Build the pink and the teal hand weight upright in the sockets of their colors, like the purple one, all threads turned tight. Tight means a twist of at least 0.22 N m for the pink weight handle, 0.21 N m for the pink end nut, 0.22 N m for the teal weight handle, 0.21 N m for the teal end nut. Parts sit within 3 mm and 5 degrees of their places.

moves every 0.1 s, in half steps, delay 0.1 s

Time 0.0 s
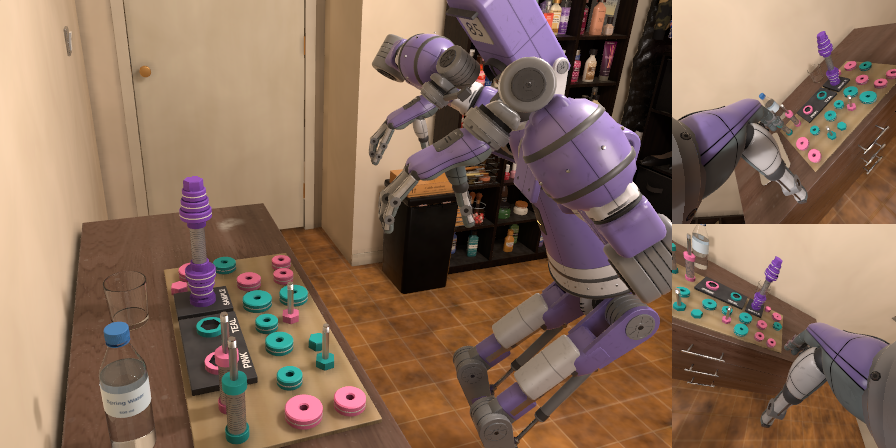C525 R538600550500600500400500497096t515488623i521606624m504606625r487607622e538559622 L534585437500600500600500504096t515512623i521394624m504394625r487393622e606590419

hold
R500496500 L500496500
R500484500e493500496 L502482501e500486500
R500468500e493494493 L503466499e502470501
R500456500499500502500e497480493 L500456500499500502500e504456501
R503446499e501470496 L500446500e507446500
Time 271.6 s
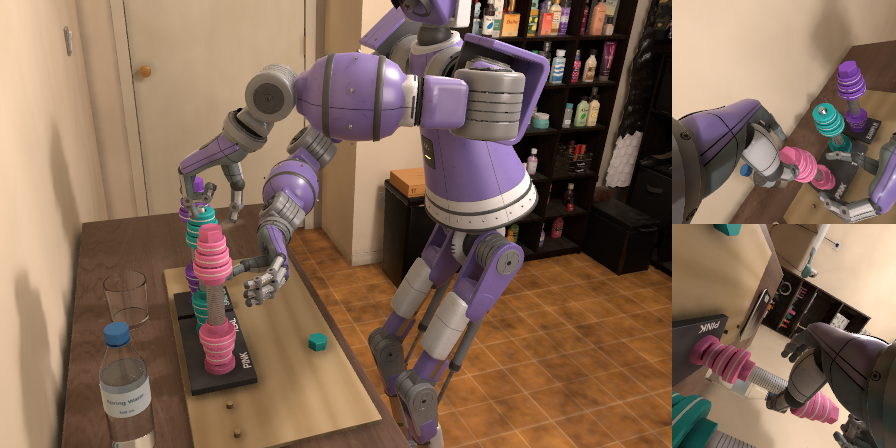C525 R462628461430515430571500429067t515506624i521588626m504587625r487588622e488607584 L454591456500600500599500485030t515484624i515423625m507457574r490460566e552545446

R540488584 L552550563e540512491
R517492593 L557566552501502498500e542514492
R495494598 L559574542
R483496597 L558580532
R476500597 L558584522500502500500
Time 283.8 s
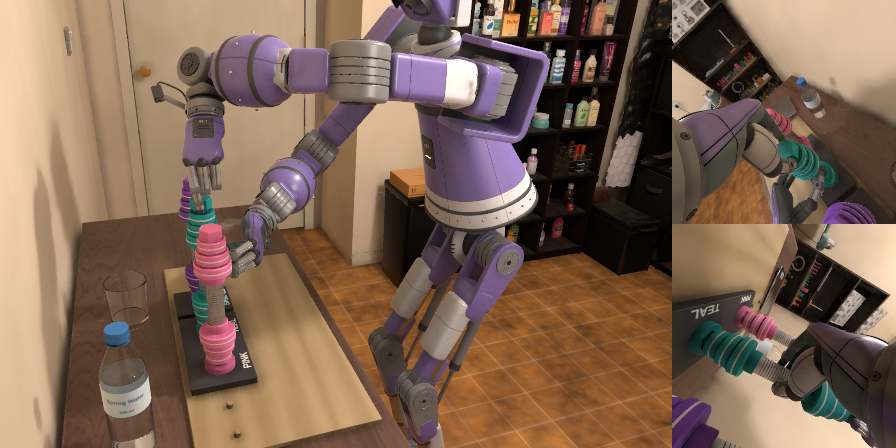C525 R445630479418515445555500417025t515526624i521565625m504566625r487566622e489613596 L443596478500600500487500599015t516475624i515433625m506457571r490460563e509541474

Rt500504499i500497499m499500500 L500500500502564501500m500500497r500500497e542486456
Rt500503499 L500500500502588501500
Rt500502500i500498500 L503500499500598500500m500500497r500499497
Rt500504499i500497499 L502500501500600500500e572502440
R500500500t500508499i500495499m500499500 L500500500502602501500m500500497r500499498
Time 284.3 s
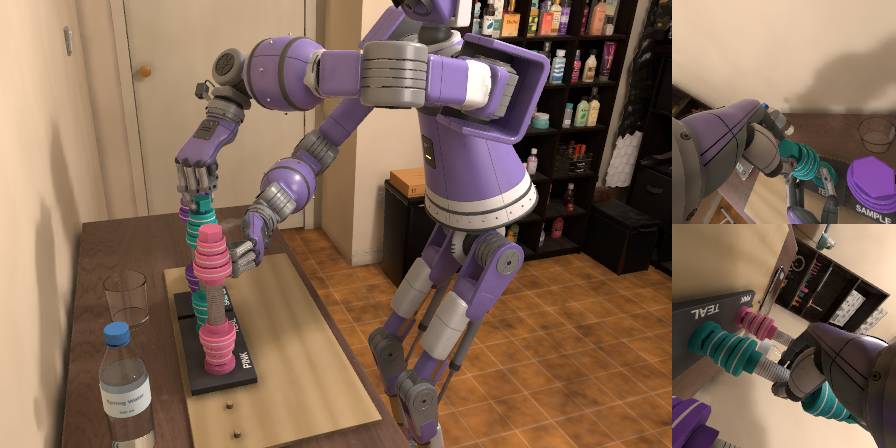C525 R445630479418515445556500417026t515525624i521565626m504567625r487566622e489613596 L443596478500600500556500583015t516474624i515433625m506457566r490459558e521540462

Rt500507499i500496499 L500500500502600501500
Rr500498499 L500500500502598501500m500499498r500499499e558514464
Rt500505499 L500500500503600499500
Rt500504499i500497500 L500500500503596499500
Rt500502499i500498500r500499500 L501500498502588501500
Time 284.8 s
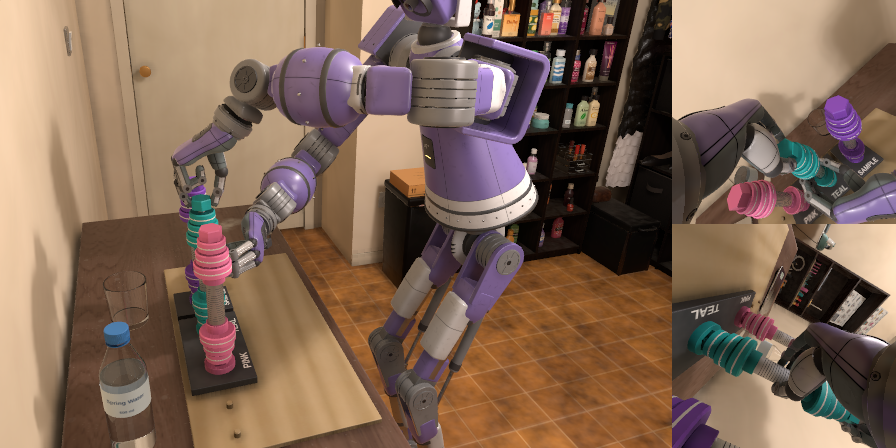C525 R445630479418515445555500417025t515526624i521565625m504566625r487565622e489613596 L443596478501600500600499504015t516474624i515433626m506456563r490458556e537543451

Rm500501500 L498500499502586501500
Rt500502500 L498500499500588500500e473542508
L498500499500592500500
Rt500504499i499497499m500499500 L500500500500598500500
Rm500499500 L500500500500598500500
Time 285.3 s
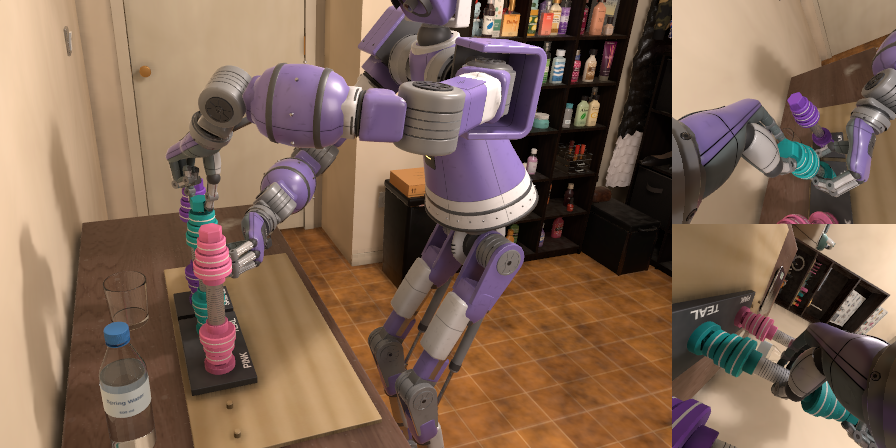C525 R445630478418515445555500417026t515525625i521565626m504567625r487566622e489614596 L443596478501600500570500429015t516474624i515433626m506456563r490458556e533552452

Rt500502499i500498499 L500500500499596502500
Rt500503500 L500500500499576502500t500491498i502510498
Rt500506499i500496499 L499500502500534500500t500498500i500502500
Rt500510498i500494499m500498499r501498499 L500498500498492499500t500501500i500499500e506492494
Rt500509498 L501500498498460499500t500501500i500499500e543494461
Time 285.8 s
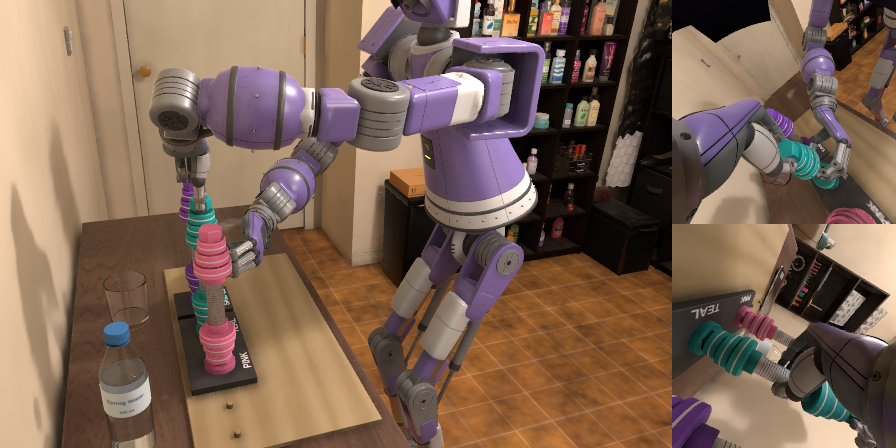C525 R445630479418515445555500417025t515526624i521565625m504566625r487566622e489614596 L443596478500600501518501402017t516475625i515432626m506456563r490458556e515555465

Rt500507499i500495499m500499500 L501500498498436499500t500502500i500498500
Rt500505499i499496499r500499499 L501500498498412499500t500502500i500497500
Rt500504499i499497499 L500500500499398502500t500507500i500492500m500501503r500501503
Rt500503500 L502500501501400503500t500507500i501491499m500500506r500501505e569474462
Rt500502500i500498500m501500500r500501500 L502498501501410503500i501494499m500501507r500502506
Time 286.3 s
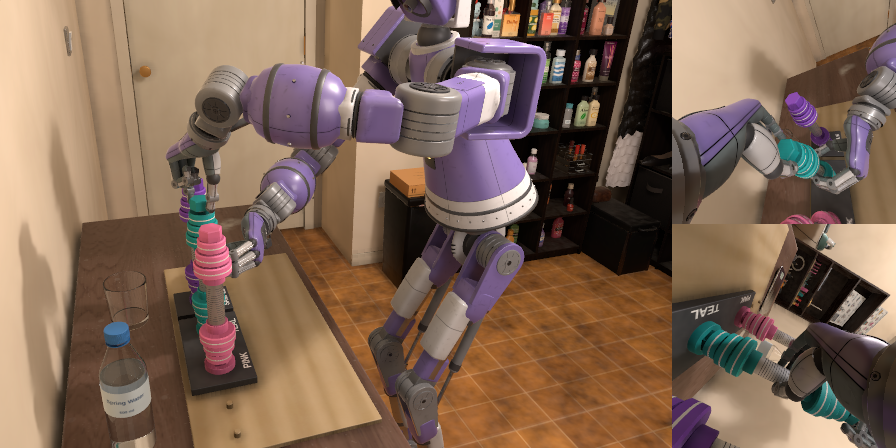C525 R445630478418515445555500417025t515526624i521565626m504566625r488566621e489614596 L443597478501600499579499439025t516481625i515425626m506456565r490458558e532553453

L500500500502410501500t499502500i500499500m500500506r500501506
L499502502502414501500m500500505
Rt500502499 L499500502500412500500r500500503
L499500502500402500500i500501500m500500502
Ri500498499 L498498499500396500500
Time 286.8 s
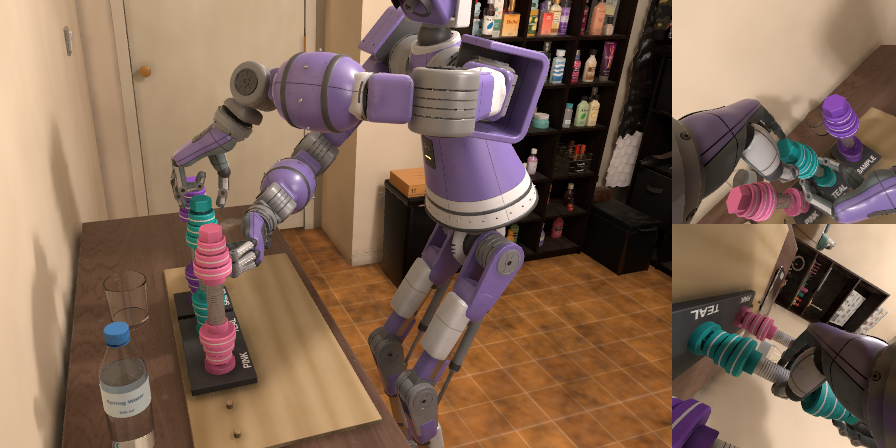C525 R445630479418515445555500417026t515525624i521565626m505566625r488567621e489614596 L444596478500600500598500518030t515484625i515422626m506457573r490460565e537546450

Rt500501500m499500500 L498500499500390500500
L498500499498388499500e423484554
Rt501505500i500497500 L498500499498388499500
Rt501507499i500496499m500499499 L499498502498388499500t500496500i500504500
L501502503499388497500t500491500i500510500e425500577
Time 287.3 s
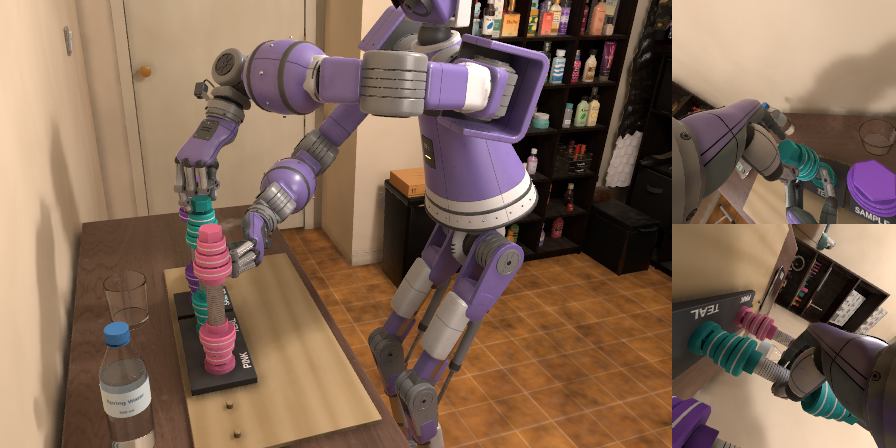C525 R445630479418515445555500417025t515526625i521565626m504567625r488567621e489613596 L443596477499600500536500593030t515484625i515423626m506457574r490460566e521542462

Rt500504499m500499500 L501502503499402497500t500488500i500513500e436482578
Rt500503499i500497499 L501498503498456499500t500488500i500513500e472472542
L502500501500516500500t500497499i500503499
Rt500502500 L503500499501562498500t501495498i501508497m500500499r500500499
L501502498501590498500t501489496i503514495m500500497r500500497
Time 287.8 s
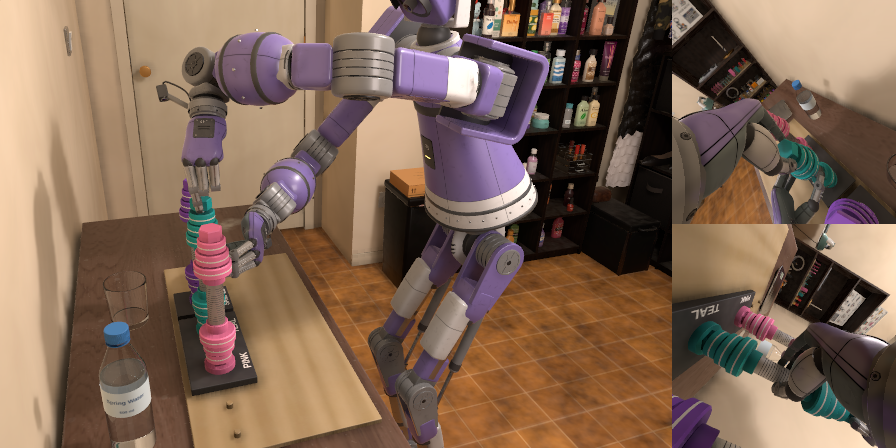C525 R445630479418515445555500417025t515526624i521565625m504566625r488567621e489614596 L443596478500600500492500600017t515475625i514431627m506457574r490460566e510539473

Rt500503500 L500500500502600501500t500485496i503516495
L502498501502604501500m500500497r500500497
Ri500498500 L502498501500604500500t500484496i502516496m500500497r500500497e575506442
Rt500502500 L502498501502602501500m500500497
L499498502502604501500t500485496m500500497r500500497
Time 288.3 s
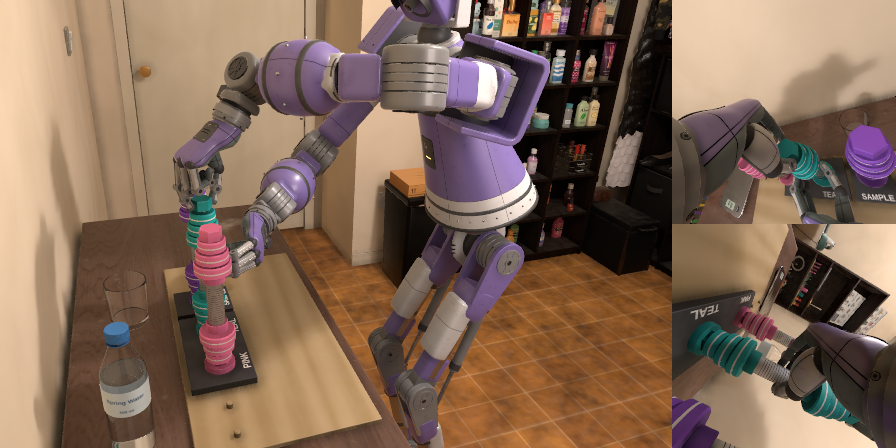C525 R445630479418515445555500417025t515525625i521565625m504566625r488567621e489614596 L443597478501600499574500568016t516475624i516433625m507456570r490460562e527540457

L500500500502602501500e549518470
L500500500502596501500m500500497r500499497
L500498500503588499500
Rt501502499 L498498499503586499500m500500497r500499498
L498498499502584501500e479544506
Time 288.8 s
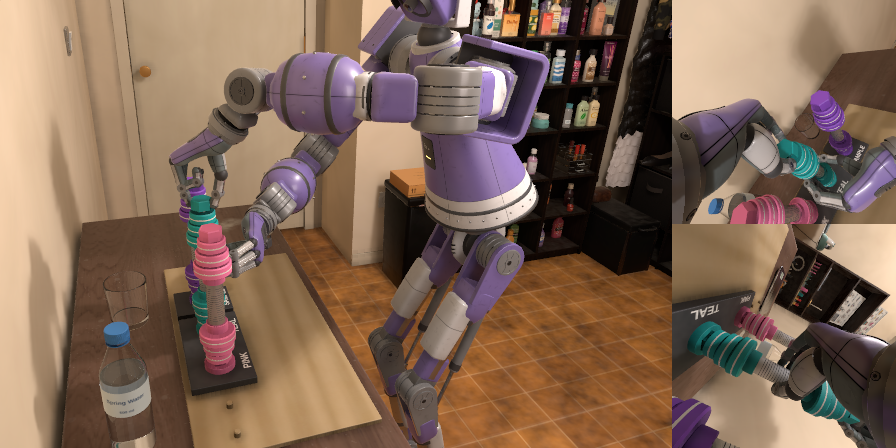C525 R445630479418515445555500417026t515525625i521565626m504566625r488567621e489614596 L444597478501600500597499475015t515474624i515432626m507456565r490459557e538545450

L498498499500588500500m500499498r499499499
L500498500500594500500
L500498500500600500500
Rt500502500 L500498500499600502500
L498498499499588502500
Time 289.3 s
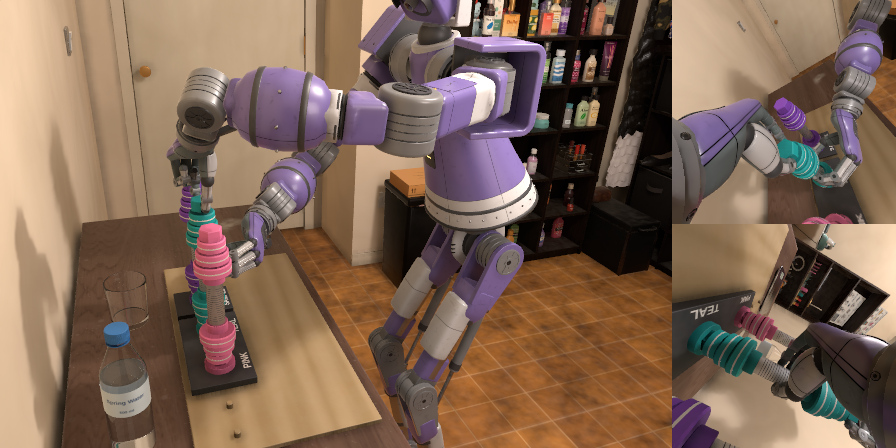C525 R445630478418515445555500417026t515525624i521565626m504566625r488567621e489613596 L443597478500600500544500410016t515475624i515433626m507455563r489458556e526554456

L500498500500550500500
L500498500498518499500
L501498498
hold
Lt500490498i502512497
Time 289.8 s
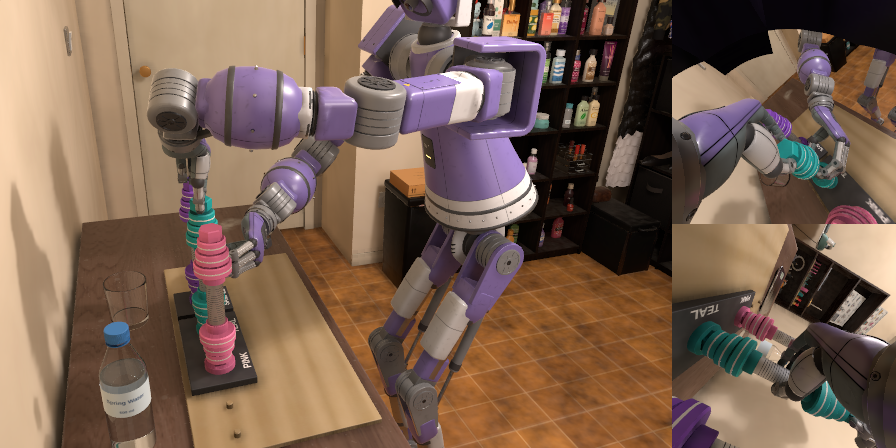C525 R445630478418515445555500417026t515525625i521565626m504566625r488567621e489613596 L443597478500600500513500401016t515475624i515433626m507455563r489458556e514554467

L500498500500492500500t500497499i500503499
L500498500500482500500t500501500i500499500
L501498498500462500500t500501500i500499500
L501500498500442500500t500502500i500498500e560498446
L501502498500416500500t500502500i500498500
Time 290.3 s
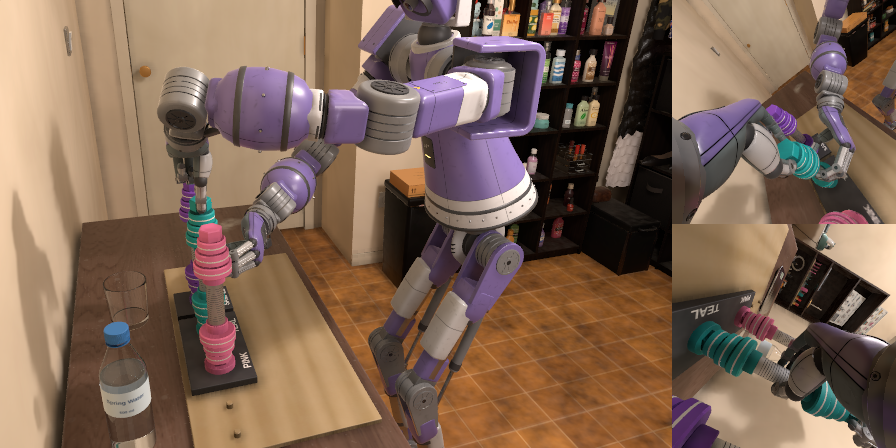C525 R445630479418515445556500417026t515525625i521565626m504566625r488567621e489613596 L443596478500600500534500406019t515477624i515431626m507455563r489458556e518555462

L500500500500400500500t500506500i500493500m500501502r500501502
L502498501500400500500t500506500i500491499m500501506r500501505
L502500501500404500500m500501508r501501505e551472474
L499500502501408503500i500498500r501501506
L499500502501412503500m500500505r500501505
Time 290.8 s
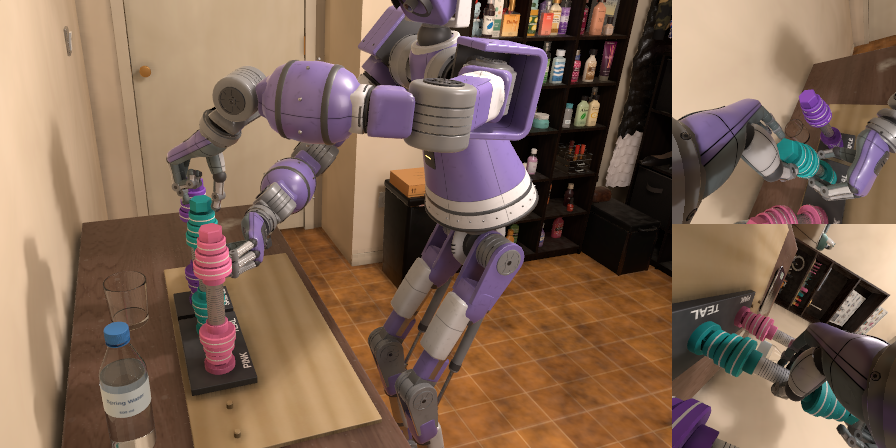C525 R445630479418515445555500417026t515525625i521565626m504566625r488567621e489614596 L443597478501600499594499466029t515483624i515421625m507457570r490459561e536551450

L500500500502410501500
L500500500501402498500i500501500m500500503r500500502
L499500502500394500500
L497500501498388499500
L498500499498388499500e424482553
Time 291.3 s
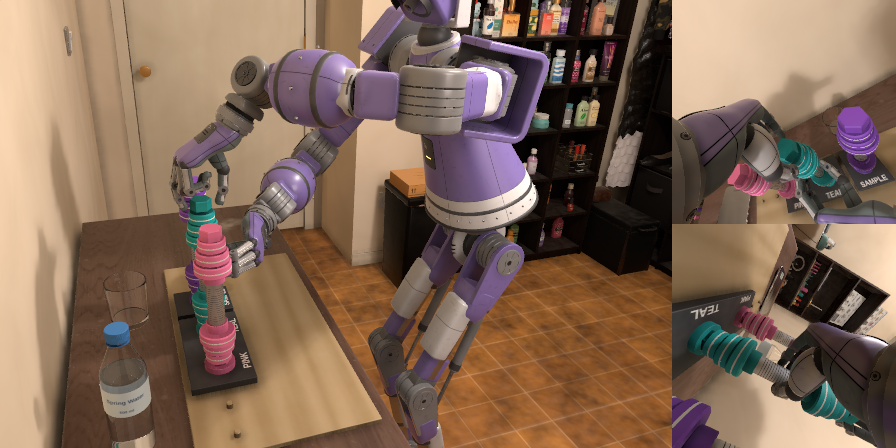C525 R445630479418515445555500417026t515525625i521565626m504566625r488567621e489614596 L444597478500600500590499543029t515484624i515422625m507457574r490460566e533546453

L498500499498388499500
L500498500498388499500t500497500i500503500
L502502501499388497500t500492500i500508500e422496578
L501502503499400497500t500488500i500512500e434474581
L499500502498450499500t500489500i500512500
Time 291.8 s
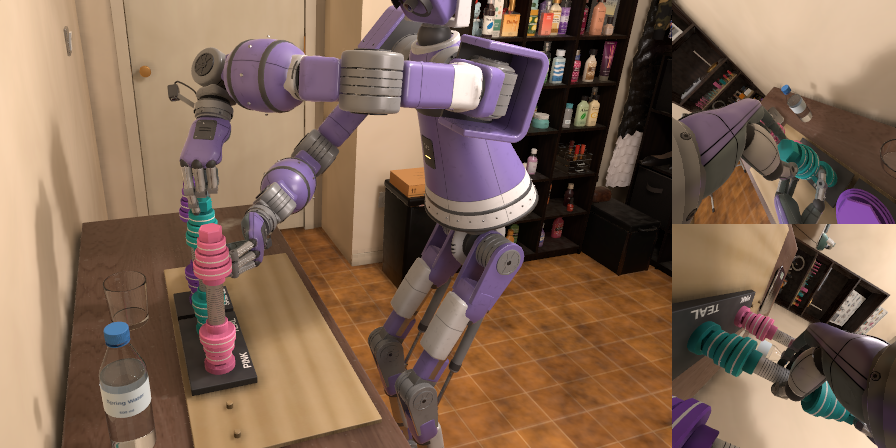C525 R445630479418515445555500417026t515525625i521565626m504566625r488567621e489614596 L443597478500600501508499600025t515481624i515426625m507457574r490460566e513543469

L500498500499508502500i500505500
L501500498500558500500t501497499i501506498m500500499e538482461
L501500498501588498500t501491497i502512496m500500497r500500497
L502500501501602498500t501486496i503516495
L502500501502604501500i502514496m500500497r500500497
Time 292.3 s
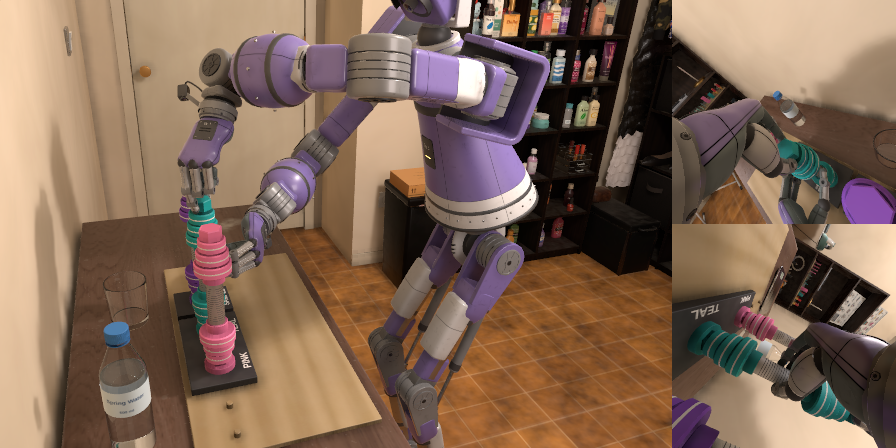C525 R445630479418515445555500417026t515525625i521565626m504566625r488567621e489614596 L443597478500600500523500597016t516476624i515432625m507457573r490460565e515538467

L500498500502604501500t500484496i502516496m500500497r500500497
L500498500502604501500m500500497
L499500502502602501500m500500497r500500497
L499500502502600501500e549520470
L500498500502594501500t500485496m500500497r500499497
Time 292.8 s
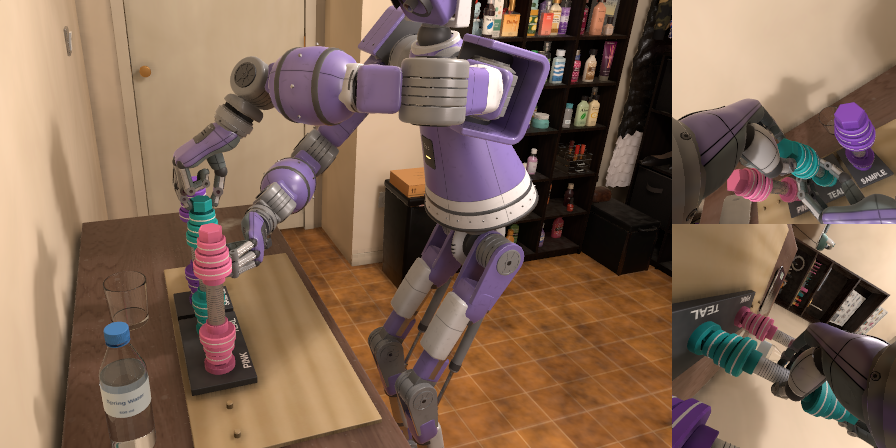C525 R445630479418515445556500417026t515525625i521565626m504566625r488567621e489614596 L443597478501600499596499527015t515474624i515432625m507457568r490459560e534543453

L500498500502588501500
L498498499502586501500m500500497r500499498
L498498499502584501500
L500498500500588500500m500499498r500499499
L500498500500594500500
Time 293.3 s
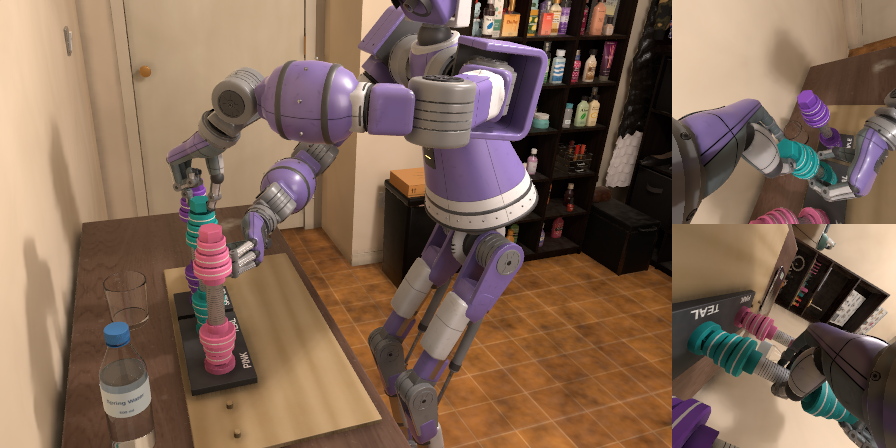C525 R445630478418515445555500417026t515525625i521565626m504566625r488567621e489613596 L443597478500600500586500448015t515474624i515432625m507457564r490458557e536549451

L500498500500600500500
L500498500500600500500
L499498502500590500500t500489498i502512497
L499498502500548500500t500496499i501504499
L502498501499502502500t500501500i500499500
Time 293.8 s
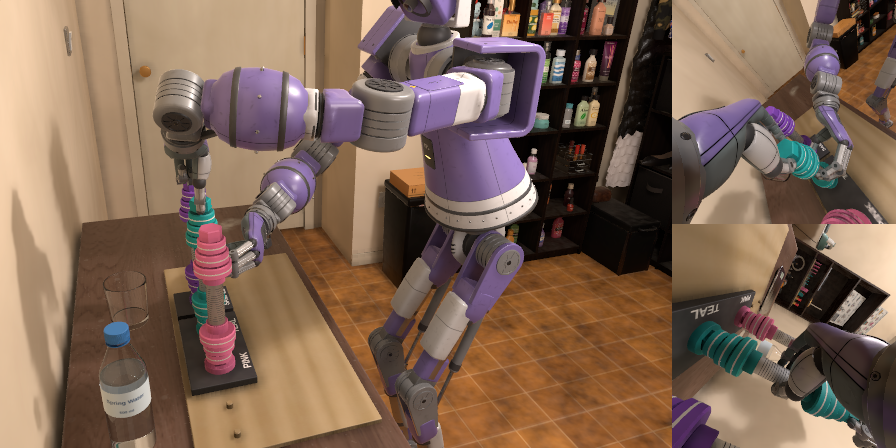C525 R445630479418515445555500417026t515525625i521565626m504566625r488567621e489613596 L443597478500600501518501402016t515475624i515432626m507456563r490457556e516555464

L502498497497468501500t500501500i500498500
L502500497498444499500t500501500i500498500
L500502500498418499500t500502500i500498500e577492443
L500502500500398500500t500505500i500494500m500500502r500501501
L502500501502400501500t500507500i500493500m500501506r500501505
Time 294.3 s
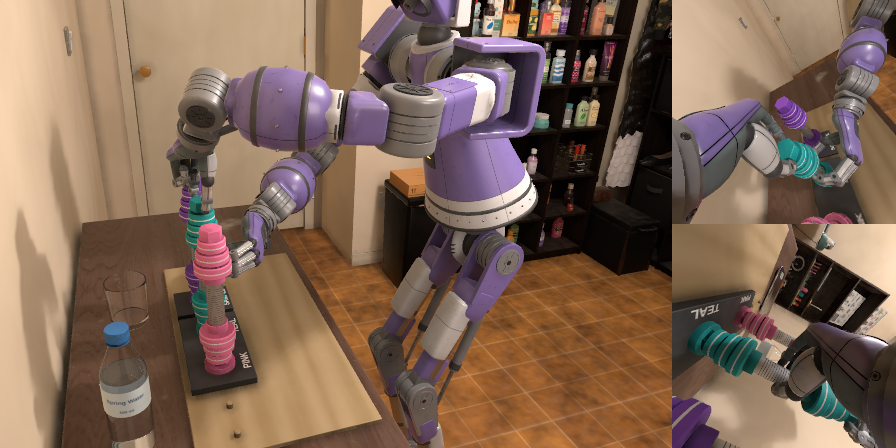C525 R445630479418515445556500417026t515525625i521565626m504566625r488567621e489613596 L443597478501600499562499422021t515478624i515429626m507456563r490457556e526554456

L502502501502408501500m500500506r500501505e551470474
L499498502500410500500m499500506r500501506
L500498500500412500500m499500505r500501505
L500500500500412500500m500500504
L500502500500406500500r500500502
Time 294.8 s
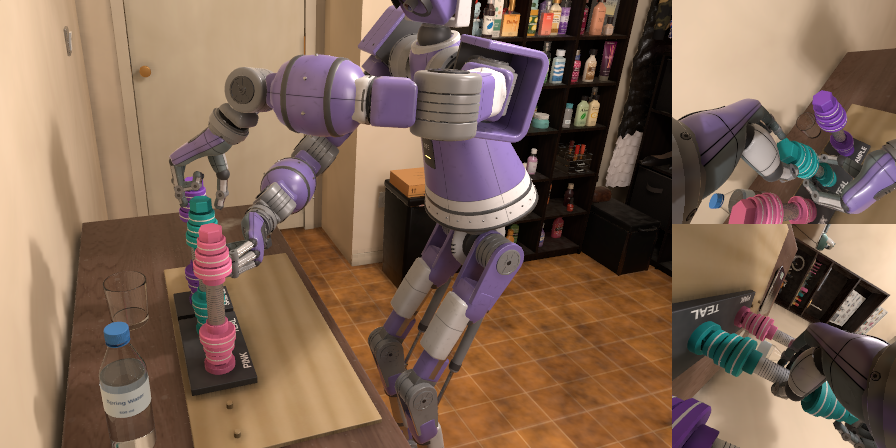C525 R445630479418515445555500417026t515525625i521565626m504566625r488567621e489613596 L444597478501600500600499496030t515484624i515422626m506456572r490460564e538547450

L497500501500398500500r500500501
L497498501499392502500m500500501
L497498501497390501500
L498500499498388499500
L500502500501386498500t500498500i500502500e418496568
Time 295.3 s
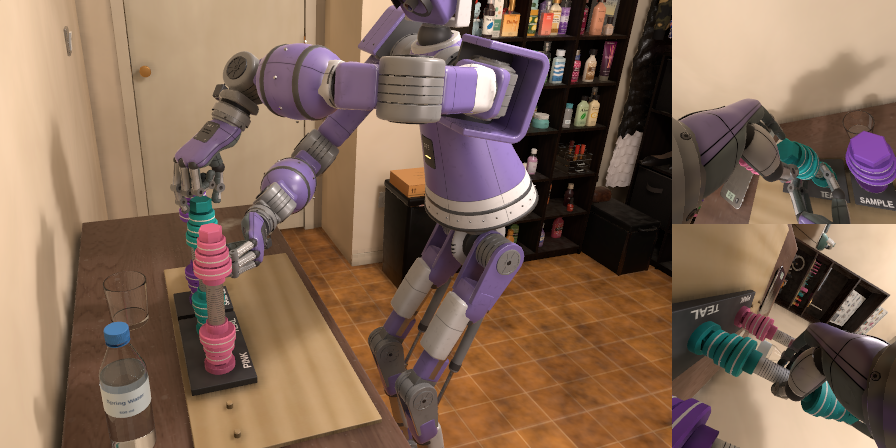C525 R445630479418515445555500417026t515525625i521565626m504566625r488567621e489613596 L443597478499600500560500580030t515484624i515422626m506456574r490460566e526543457

L500502500499388497500t500493500i500508500
L501500503499390497500t500488500i500513500e428488582
L502500504499438497500t500488500i500513500e462474554
L501496503498498499500t500489500i500507500
L503500499500550500500t501497499i501507498e530482469
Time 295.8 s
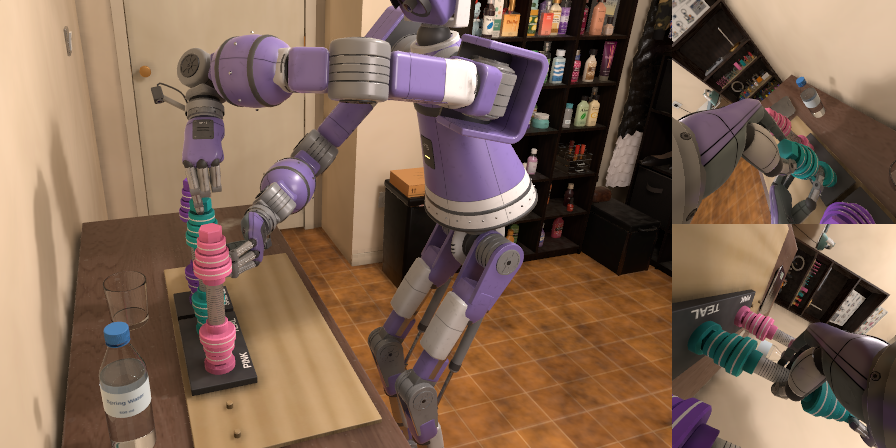C525 R445630479418515445555500417026t515525625i521566626m504566625r488567621e489614596 L443597478500600500486500599017t515475625i515431627m506456574r490460566e509541474

L501502498500586500500t501492497i502513496m500500497r500500498
L500500500500600500500t501486495i503519494r500500497
L500500500503602499500i503516495m500500497
L502500501503602499500t500483496i503517495m500500497r500500497
L502498501502604501500m500500497r500500497
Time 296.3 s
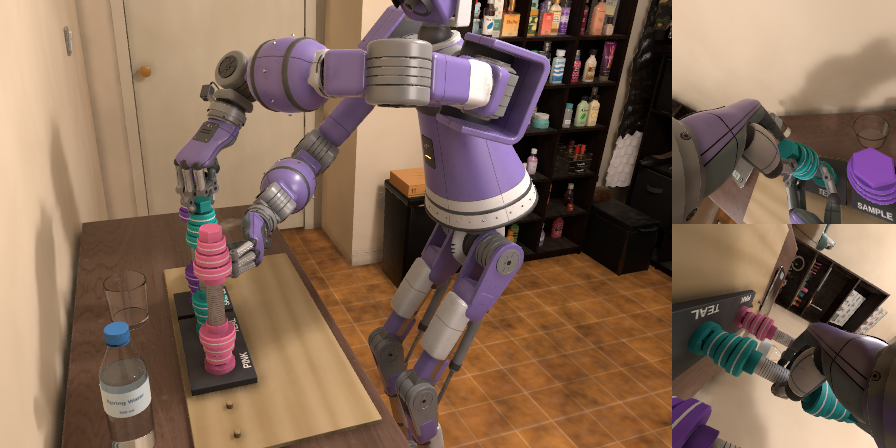C525 R445630479418515445555500417026t515525625i521565626m504566625r488567621e489613596 L443597478501600500554500584016t516476624i515433626m507456571r490460563e522539461

L501498503502604501500m500500497e565514457
L500500500502604501500m500500497r500500497
L500498500502596501500
L500498500502590501500m500500497r500499497
L498498499502588501500
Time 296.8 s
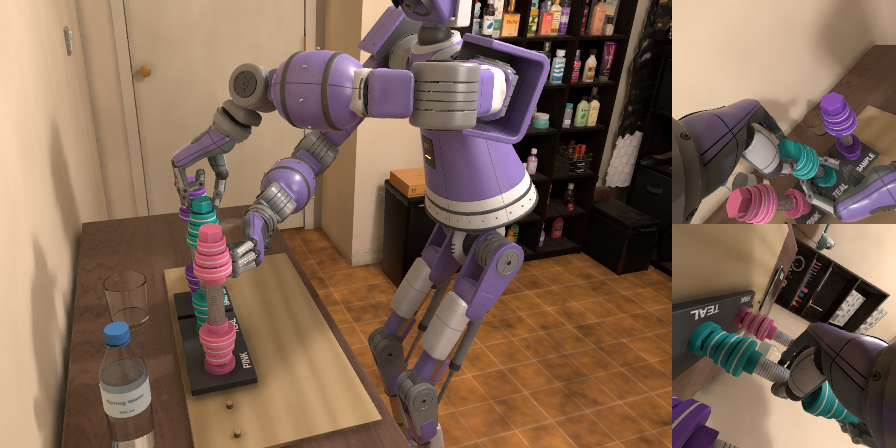C525 R445630479418515445556500417026t515525625i521565626m504566625r488567621e489613596 L444597478501600499600499496016t515475624i516433626m507456567r490460559e537544451

L498498499502584501500m500500497
L498498499502586501500m500499498r500499499e468546512
L500498500500594500500
L500498500500600500500
L500498500500600500500
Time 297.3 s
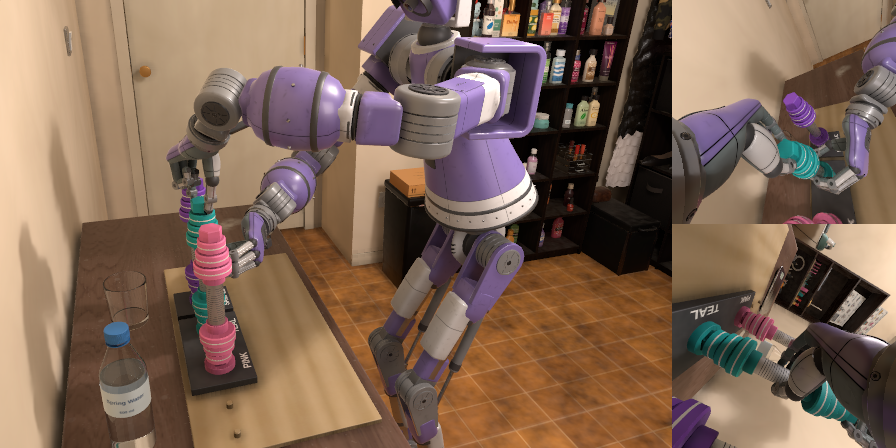C525 R445630478418515445555500417026t515525625i521565626m504566625r488567621e489613596 L443597478500600500571500430016t515475624i516433626m507455563r490458556e531553453

L500498500500594500500
L500498500500564500500
L500498500499524502500
hold
L501498498498500499500
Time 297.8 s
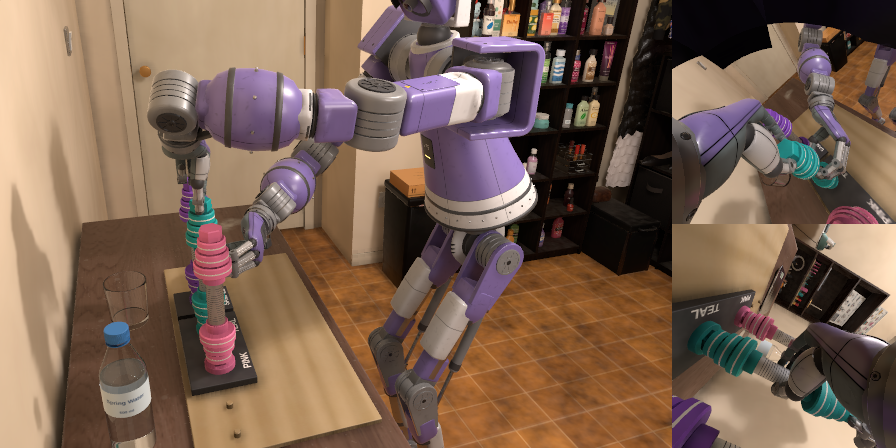C525 R445630479418515445555500417026t515525625i521565626m504566625r488567621e489613596 L443597478500600501514501401016t515475624i516433626m507455563r490458556e514555466

hold
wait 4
L501496498
hold
hold
L500496500
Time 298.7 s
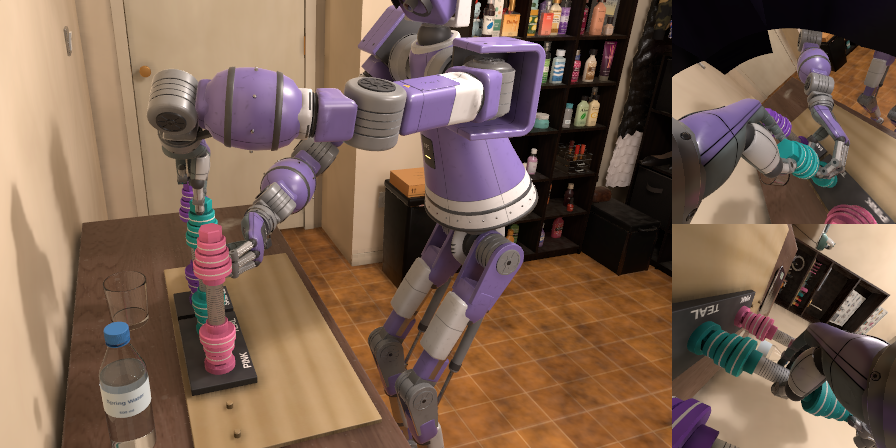C525 R445630478418515445556500417026t515525625i521566626m504566625r488567621e489613596 L443597478500600500514500401016t515475624i516433626m507455563r490458556e514555467

hold
L500496500500498500500t501490498i501511498r500499500
L502496501500492500500t500498500i500502500r500499500
L502496501500478500500t500501500i500499500r500501500
L501498498500456500500t500502500r500501500e549496456
L501500498500434500500t500502500i500498500
L501502498500410500500t500503500i500498500
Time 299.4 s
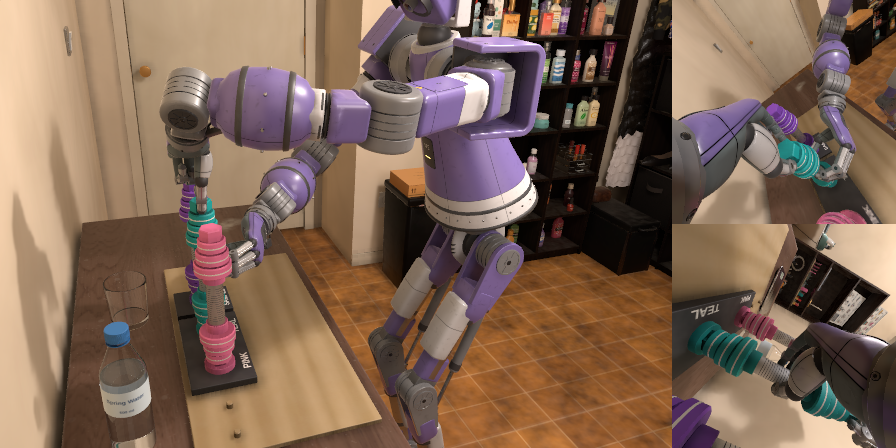C525 R445630479418515445556500417026t515525625i521566626m504566625r488567621e489613596 L443597478500600500531500405019t515477625i515431626m507455563r490458556e519555461

L500500500500400500500t500507500i500492499m500501503r500501503
L502500501502402501500i500491499m500501507r500501505e565474464
L502500501501406503500m500502507r500502506
L501500503500412500500i500499500m500500506r500501506
L501500503500412500500m500500504
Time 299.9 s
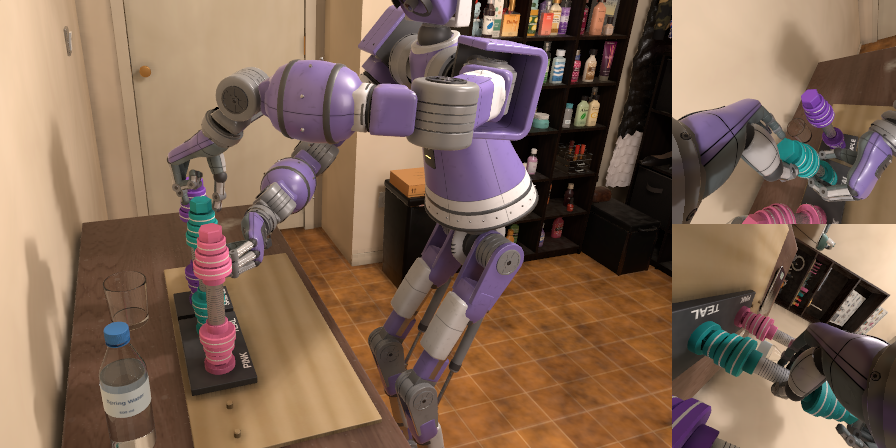C525 R445630479418515445555500417026t515525625i521565626m504566625r488567621e489613596 L444597478500600499595499470030t515484625i515421625m507457570r490460562e537550450

L499500502500408500500m500500503r500500503e492494504
L498500499500400500500
L498500499500392500500
L497500501499388502500
L497500501500388500500e423484554
